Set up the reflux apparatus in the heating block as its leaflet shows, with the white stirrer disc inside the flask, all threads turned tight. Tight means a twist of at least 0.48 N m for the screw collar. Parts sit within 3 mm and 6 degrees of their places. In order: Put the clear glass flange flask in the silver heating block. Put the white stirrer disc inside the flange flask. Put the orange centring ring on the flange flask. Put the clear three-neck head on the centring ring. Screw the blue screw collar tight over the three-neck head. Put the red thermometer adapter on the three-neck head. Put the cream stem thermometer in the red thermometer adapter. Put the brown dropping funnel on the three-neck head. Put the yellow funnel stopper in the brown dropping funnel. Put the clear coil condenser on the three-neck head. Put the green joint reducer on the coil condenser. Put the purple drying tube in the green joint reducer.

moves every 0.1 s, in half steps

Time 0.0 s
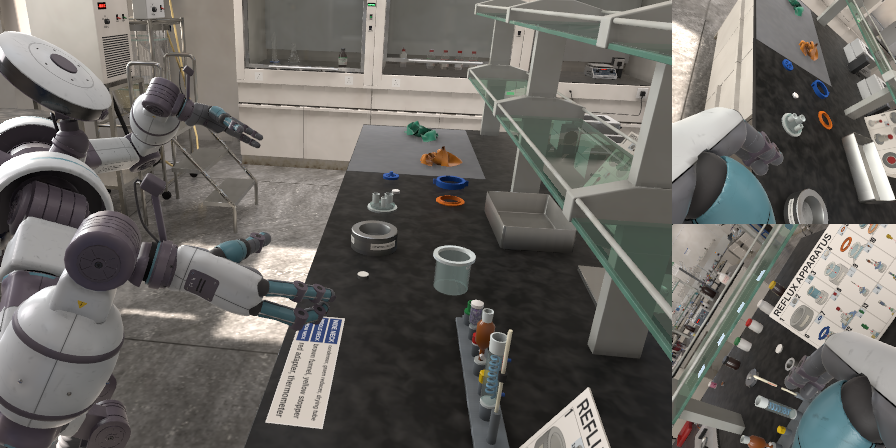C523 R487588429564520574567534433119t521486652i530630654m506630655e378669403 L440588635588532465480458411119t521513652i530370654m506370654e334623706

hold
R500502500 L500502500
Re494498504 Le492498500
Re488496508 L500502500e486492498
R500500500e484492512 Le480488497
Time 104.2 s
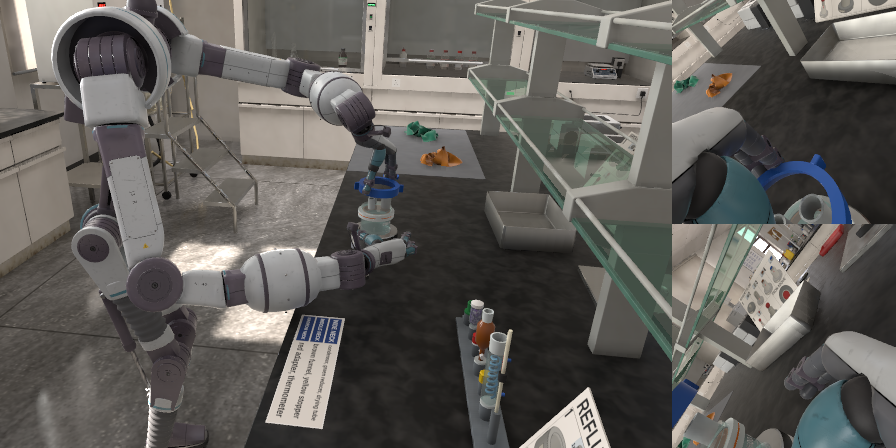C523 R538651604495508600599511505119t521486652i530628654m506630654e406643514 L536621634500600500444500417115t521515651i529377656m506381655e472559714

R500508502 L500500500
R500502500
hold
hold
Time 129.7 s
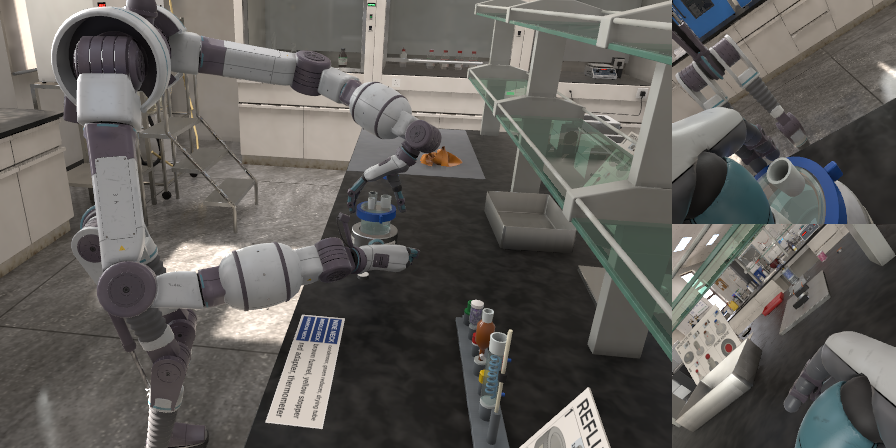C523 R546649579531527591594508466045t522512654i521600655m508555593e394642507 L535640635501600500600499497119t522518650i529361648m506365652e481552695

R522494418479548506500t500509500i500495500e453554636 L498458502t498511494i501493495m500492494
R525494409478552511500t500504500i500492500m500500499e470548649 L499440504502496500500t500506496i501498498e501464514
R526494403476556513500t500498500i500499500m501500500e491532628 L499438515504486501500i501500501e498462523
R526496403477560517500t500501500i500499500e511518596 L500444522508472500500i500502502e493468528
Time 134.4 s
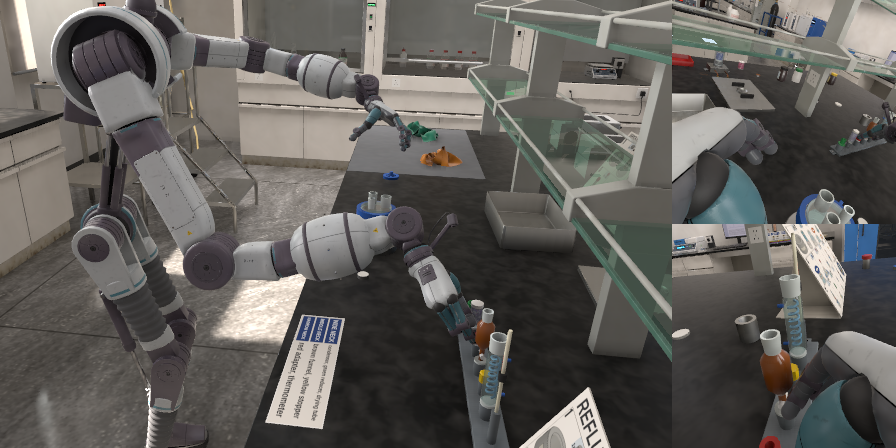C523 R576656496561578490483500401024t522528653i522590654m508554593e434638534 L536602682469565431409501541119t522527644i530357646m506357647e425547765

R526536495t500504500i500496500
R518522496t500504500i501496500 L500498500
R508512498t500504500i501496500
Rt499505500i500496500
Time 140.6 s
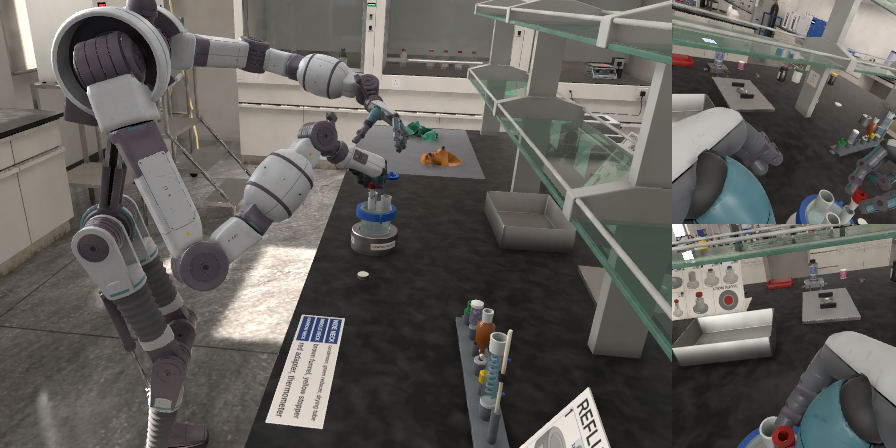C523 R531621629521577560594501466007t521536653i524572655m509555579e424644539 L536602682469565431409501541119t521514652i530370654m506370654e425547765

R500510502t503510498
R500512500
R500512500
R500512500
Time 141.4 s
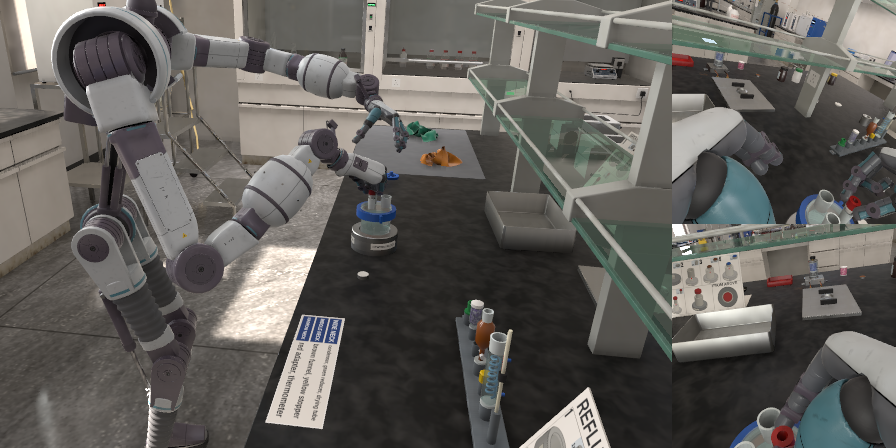C523 R531626629521577560594501466007t522536653i524572655m509555579e421645538 L536602682469565431409501541119t521514652i530370654m506370654e425547765

R500512500
R500512500
R500512500t501510498
R500508500
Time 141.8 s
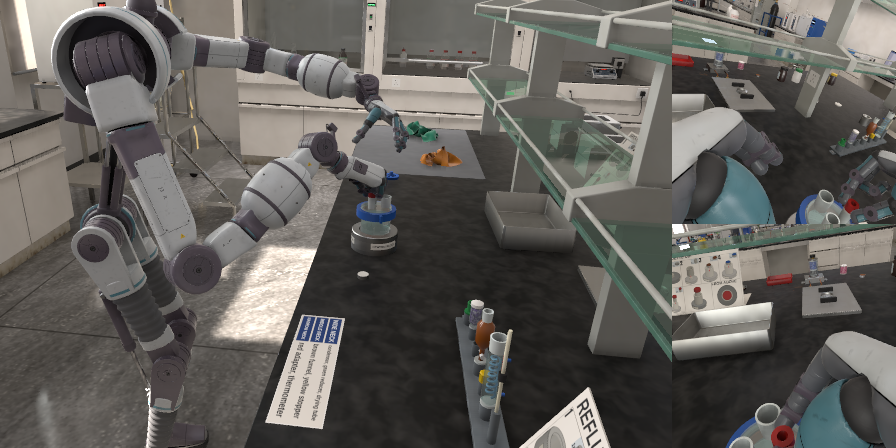C523 R531628629521577560594501466007t522536653i524571655m509555579e420645538 L536602682469565431409501541119t521514652i530370654m506370654e425547765

R500500500
hold
hold
hold
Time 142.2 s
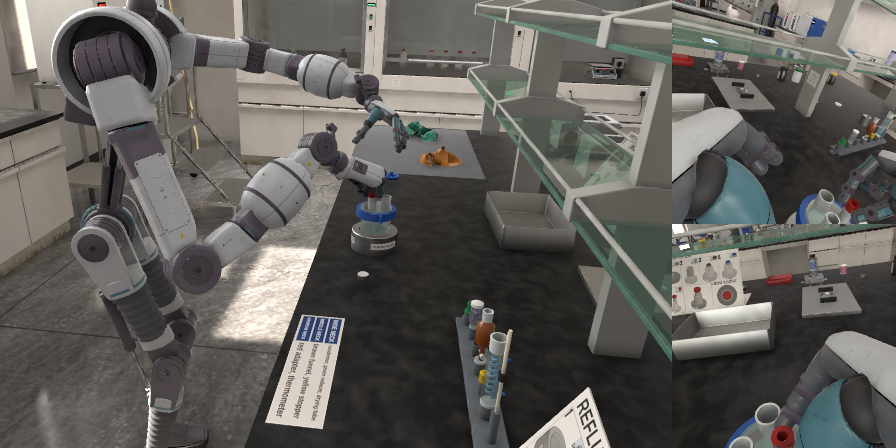C523 R531628629521577560594501466007t523536653i524571655m509555579e420645538 L536602682469565431409501541119t521514652i530370654m506370654e425547765

Rt500511497
hold
Rt500510497
Rt500505499i501495499
R500500502t501500500i500501500
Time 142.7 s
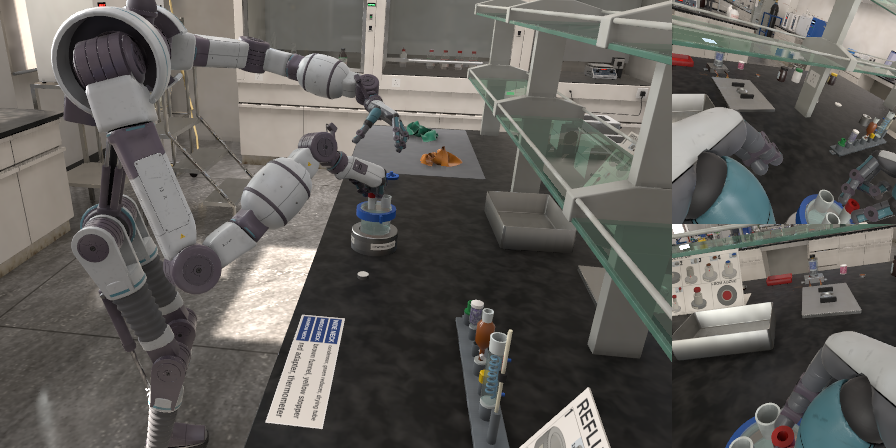C523 R531628629521577560594501466007t522536653i524572655m509555579e420645538 L536602682469565431409501541119t521514652i530370654m506370654e425547765

Rt501499500
hold
R500494498t500499500i500501500
R499484494t500498500
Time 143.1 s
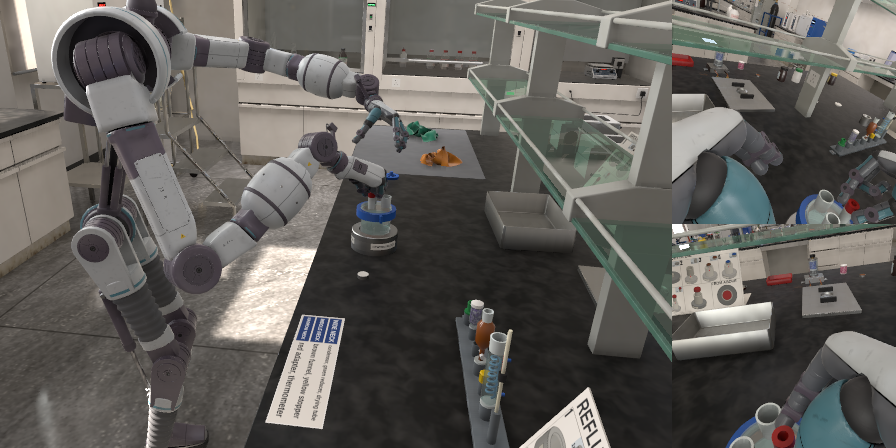C523 R531627629521577560594501466010t522534653i524573655m509555579e420645538 L536602682469565431409501541119t521514652i530370654m506370654e425547765

R496468482t500494500i499506499m500500502
R494454471t499492500i498512499m500499506
R496454448t499493500i498513500m500499505
R497468423500502500500m500499509e497490445
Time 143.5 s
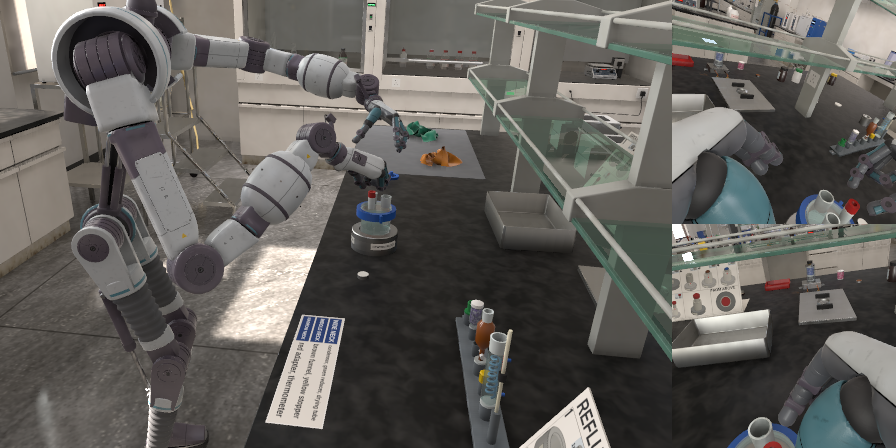C523 R530621625521577560594501466020t522528653i523582654m509555583e422644536 L536602682469565430409501541119t521514652i530370654m506370654e425547765

R500484396t499500500m500501505e481490422
R502494377502504500500t500502500m500500507e468488411
R504498367502504500500t500503500m500500503e461486406
R502500365502506500500m500500503e457482407
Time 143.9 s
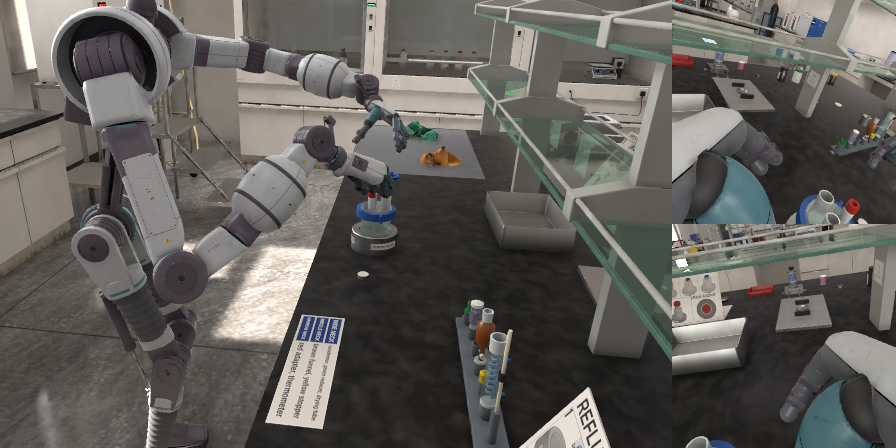C523 R530618604523577560593501464024t521527653i522588655m509554590e417642519 L536602682469565430409501541119t521514652i530370654m506370654e425547765

R502498365500506500500
R504498365500506500500
R504498365500506500500m499500501
R504500367502506500500
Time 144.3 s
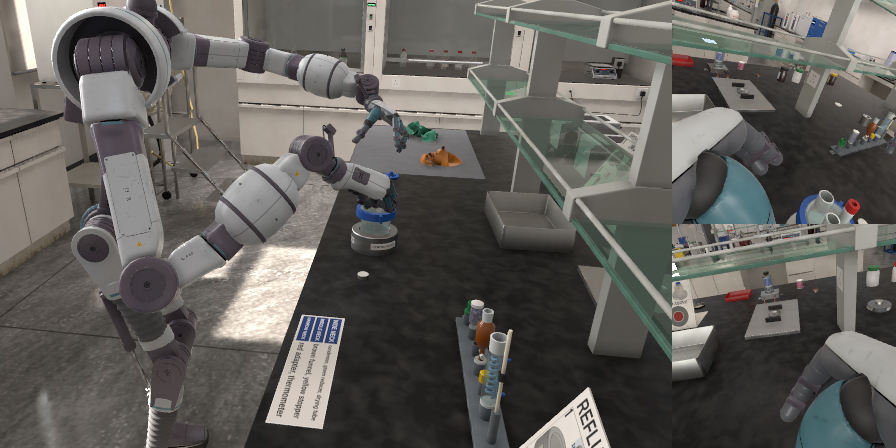C523 R531617573525576559591501460022t522528653i522588655m509554592e407637501 L536602682469565430409501541119t521514652i530370654m506370654e425547765

R502500367502508500500m500500501
R502500365502508500500e447466429
R504500365500508498500
R504498365500508498500
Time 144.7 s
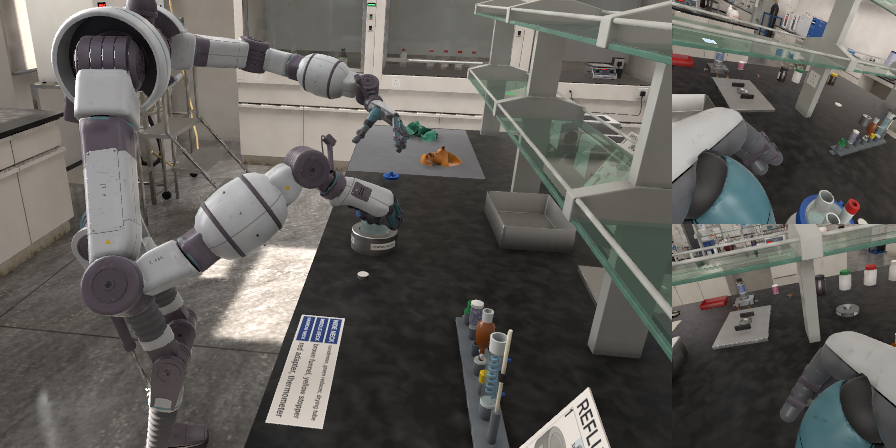C523 R531617545529575559589501455022t522528653i522588655m509554593e396631487 L536602682469565430409501541119t521514652i530370654m506370654e425547765

R504500367502508500500
R504498367502508500500
R506500366
R506500366500506498500
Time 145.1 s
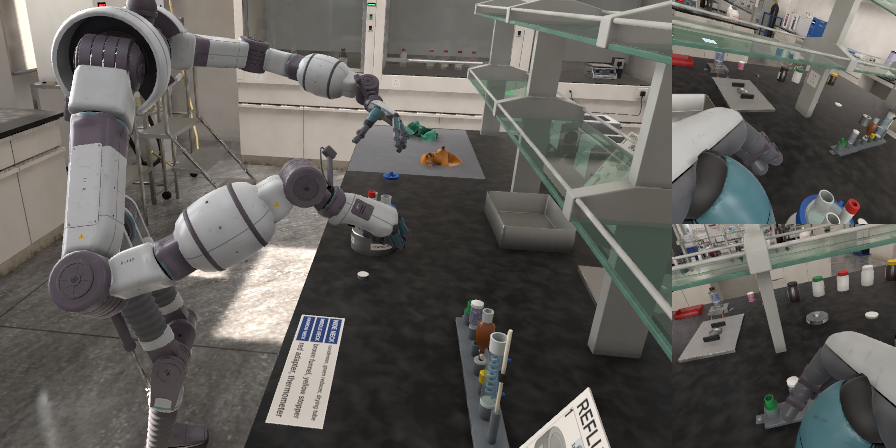C523 R532617518532575558587501451022t522528653i522588655m509554593e388624478 L536602682469565430409501541119t521514652i530370654m506370654e425547765

R508500366500508498500
R510498367500508500500
R517498368502508500500
R521498367502508498500
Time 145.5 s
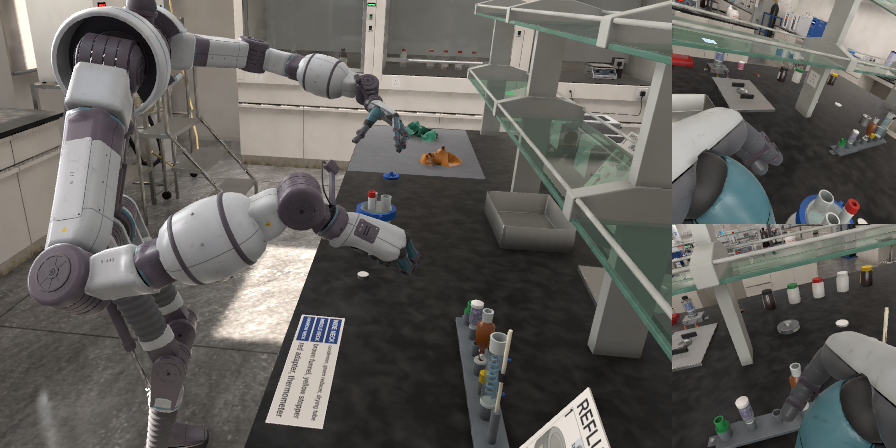C523 R534617491535574557585501447022t522528653i522588655m509554593e385618471 L536602682469565430409501541119t521514652i530370654m506370654e425547765

R525500367500508498500
R529498368500508498500
R538498372500508498500
R543500375500508500500
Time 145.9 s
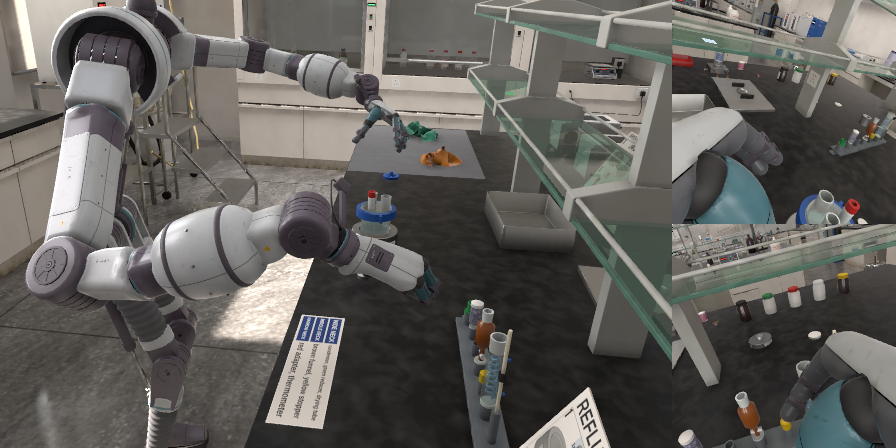C523 R540617465539573556582500443022t522528653i522588655m509554593e389613466 L536602682469565431409501541119t521514652i530370654m506370654e425547765

R550500380500508500500
R555498385500508498500
R563500394500510498500
R570498400500508498500
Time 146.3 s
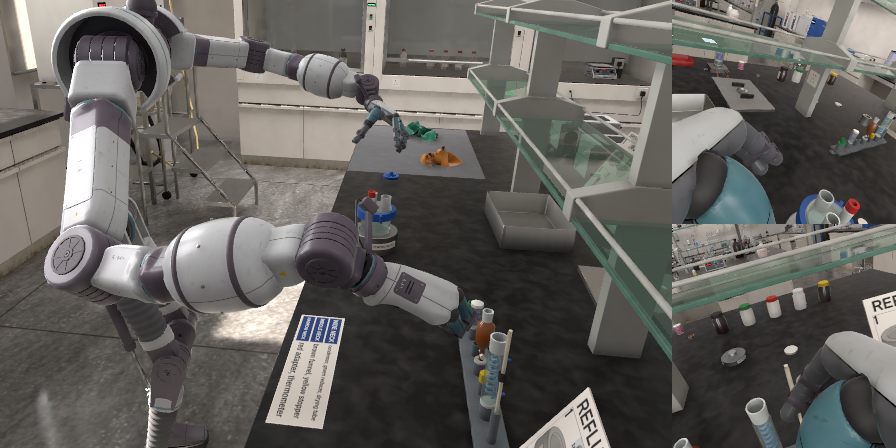C523 R549616444541572555580500440022t522528653i522588655m509554593e401605462 L536602682469565431409501541119t521514652i530370654m506370654e425547765

R569500415500508498500
R561498429
R545502450
R530498467498504500500
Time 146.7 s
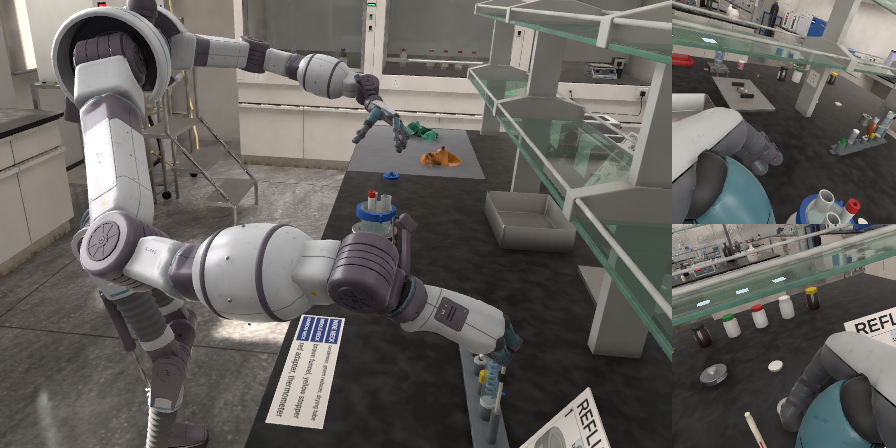C523 R562616427543571555578501437022t522528653i522588655m509554593e417598461 L536602682469565431409501541119t521514652i530370654m506370654e425547765

R515500485
R507500495
R502500500
hold
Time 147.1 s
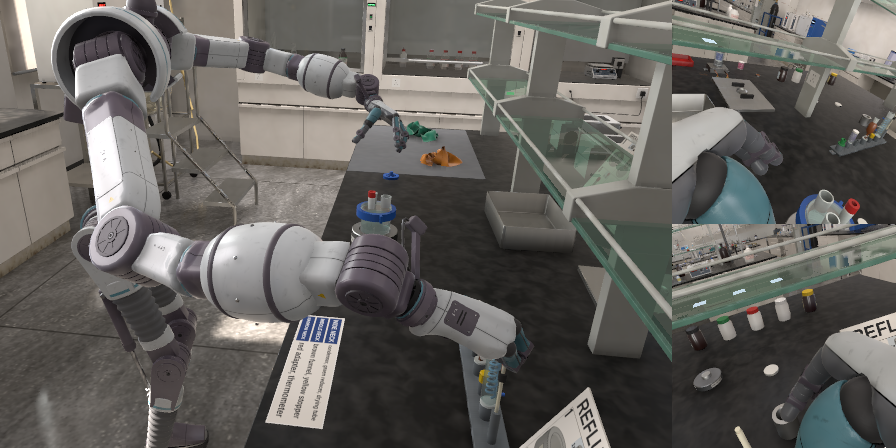C523 R565616424544572554577501436022t522528653i522588655m509554593e420596462 L536602682469565431409501541119t521514652i530370654m506370654e425547765

hold
R505508505t500502500i500497500
R513516512t500505500i501494500
R523530522
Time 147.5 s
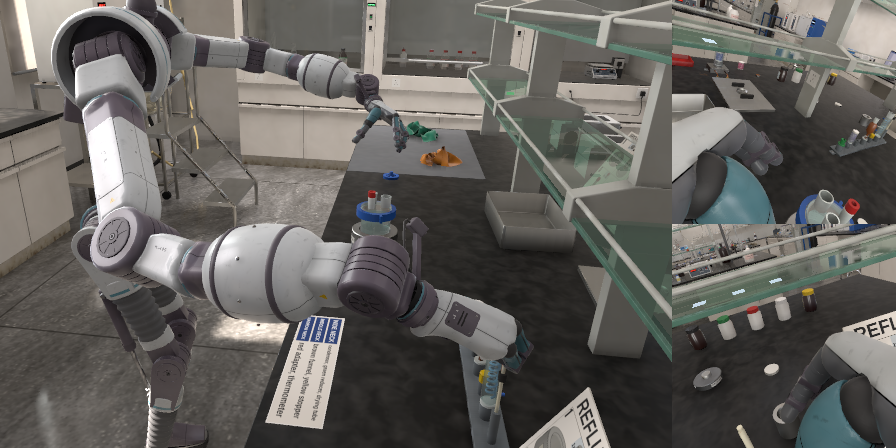C523 R566618425544572554577501436019t522530653i522585655m509554593e420597462 L536602682469565431409501541119t521514652i530370654m506370654e425547765

R529540531498500498500t500504500i501494500
R531544535t500504500i501495500
R529542533i500495500
R521532524t499504500i500495500
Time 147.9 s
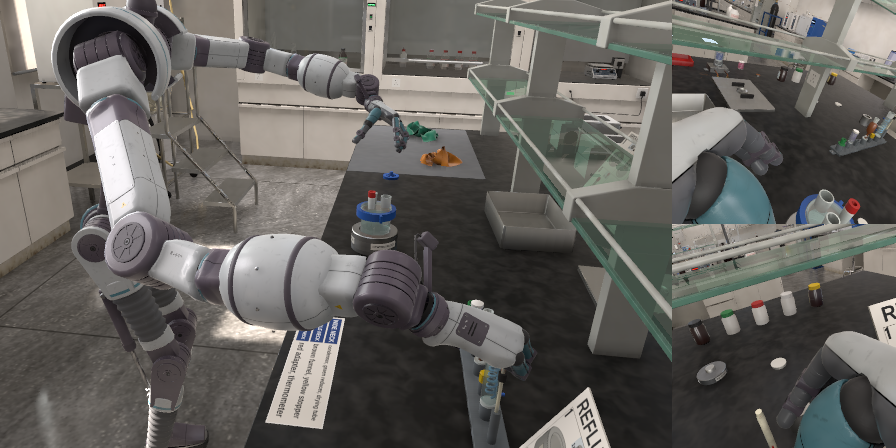C523 R572626431544572553577499436011t522535653i524578655m509554593e424601467 L536602682469565431409501541119t521514652i530370654m506370654e425547765

R513524516t499504500i500495500
R506512509t500505500i501494500
R503504504t500505500i501494500
Rt500505500i501494500
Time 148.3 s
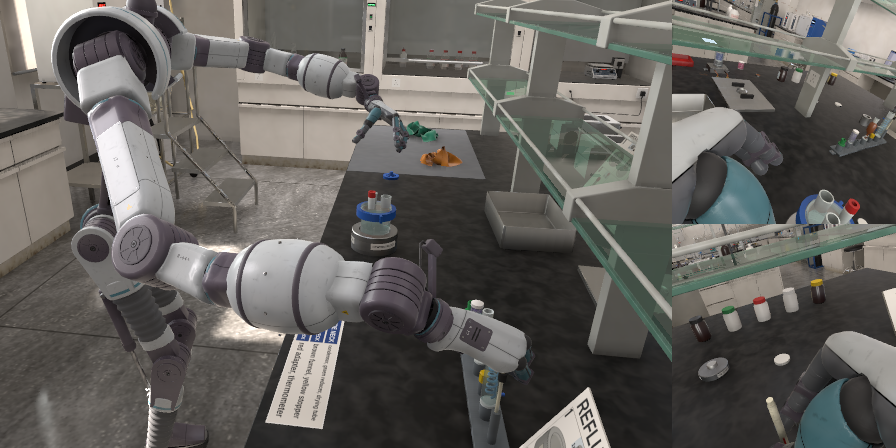C523 R574629434544572553577499436002t521541653i524572655m509554593e425602468 L536602682469565431409501541119t521514652i530370654m506370654e425547765

Rt500505500i501494500
Rt500505500i500495500
Rt500505500
Rt500503500
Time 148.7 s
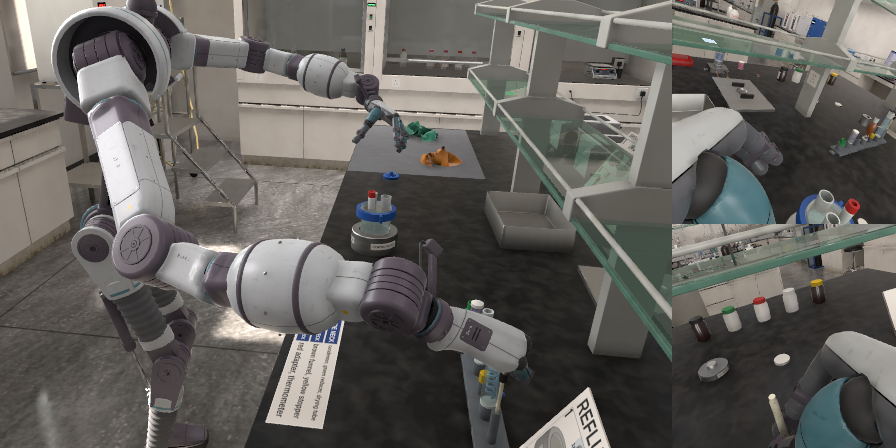C523 R574629434544572553577499436000t521546654i525567656m509554593e425602468 L536602682469565431409501541119t521514652i530370654m506370654e425547765

Rt500503499i501495499m500500499
Rt500506497i501491497m500499496
hold
Rt501509498m500500496
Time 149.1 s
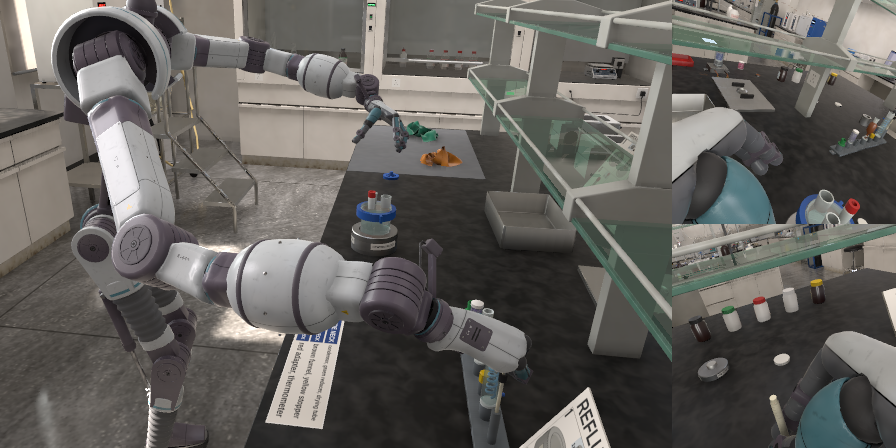C523 R574629434544572553577499436000t521546653i525564655m509554590e425602468 L536602682469565431409501541119t521514652i530370654m506370654e425547765

Rt501509498i501494498m500500496
Rt501506499i501497499m500500496
Rm500500496
Rt500504499
